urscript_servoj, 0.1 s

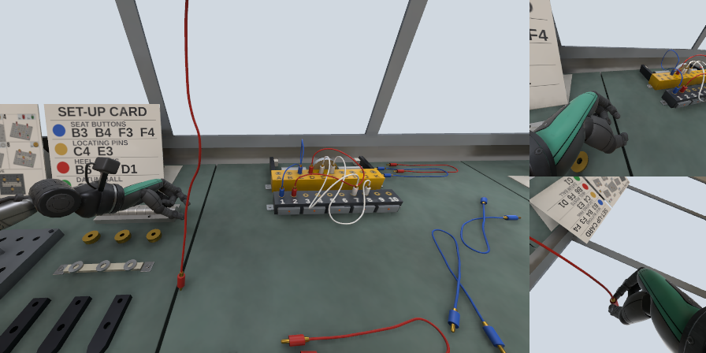R joints 141 12 -79 81 62 -72 -17, 577 73 521, 88 -34 -33, 36 93 -1, 4, tips 16 33 125, 16 58 126, 6 45 64, -10 42 57, -22 41 52. L joints 78 77 -73 114 90 -32 47, 543 186 87, 0 -67 -74, -100 0 0, 17, tips 15 -25 124, 15 -70 125, 6 -43 74, -10 -40 66, -21 -39 59. Torso joints 172. Base. Camera 190 -4 431, 82 -4 -58, -4 -100 1
servoj([2.4581, 0.2009, -1.3866, 1.4123, 1.0889, -1.2499, -0.3031]) # right
rq_move(245) # right
set_thumb([0.016, 0.033, 0.125]) # right
set_index([0.016, 0.058, 0.126]) # right
set_middle([0.006, 0.045, 0.064]) # right
set_ring([-0.010, 0.042, 0.057]) # right
set_little([-0.022, 0.041, 0.052]) # right
servoj([1.3566, 1.3466, -1.2774, 1.9969, 1.5641, -0.5595, 0.8215]) # left
rq_move(210) # left
set_thumb([0.015, -0.025, 0.124]) # left
set_index([0.015, -0.070, 0.125]) # left
set_middle([0.006, -0.043, 0.074]) # left
set_ring([-0.010, -0.040, 0.066]) # left
set_little([-0.021, -0.039, 0.059]) # left
set_torso([0.172])
set_base([0.000, 0.000, 0.0000])

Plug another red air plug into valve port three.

rq_move(255) # right
set_thumb([0.016, 0.042, 0.122]) # right
set_index([0.017, 0.050, 0.124]) # right
set_little([-0.021, 0.042, 0.052]) # right
rq_move(209) # left
set_index([0.015, -0.069, 0.125]) # left
set_middle([0.006, -0.044, 0.074]) # left
set_little([-0.021, -0.040, 0.059]) # left
set_base([0.000, 0.000, -0.0001])
